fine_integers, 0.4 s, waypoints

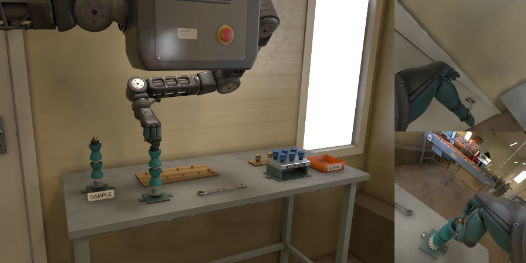R 199 49 192, -8 -1 -100, -99 -8 8, 5, tips 17 33 107, 18 60 108, 6 45 62, -10 43 56. L 456 444 598, 0 0 -100, -100 0 0, 96, tips 15 12 123, 21 -106 124, 4 -106 125, -13 -107 122. Base. Camera -863 361 509, 89 -40 -23, -41 -91 1
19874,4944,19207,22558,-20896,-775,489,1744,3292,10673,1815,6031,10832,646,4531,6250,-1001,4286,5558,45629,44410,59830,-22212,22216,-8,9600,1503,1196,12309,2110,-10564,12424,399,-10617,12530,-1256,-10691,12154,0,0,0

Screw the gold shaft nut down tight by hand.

20149,4866,18992,12445,-28460,-1107,0,2066,5491,9253,2304,3848,9356,648,4534,6239,-999,4291,5548,45619,44383,59825,-22216,22210,2,9600,1503,1196,12309,2110,-10564,12424,399,-10617,12530,-1256,-10692,12154,3,7,0
